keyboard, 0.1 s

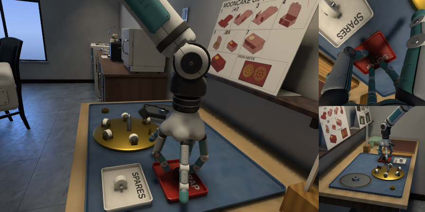R 67 292 392, 0 100 0, 95 0 31, 42, tips 0 -29 147, 111 -36 130, 17 24 147, -17 24 146, -110 -36 132. Camera 342, 2 34 94, 100 -7 0

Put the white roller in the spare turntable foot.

> a3 r9 s1 k1 q1 l3 index 1 -1 0
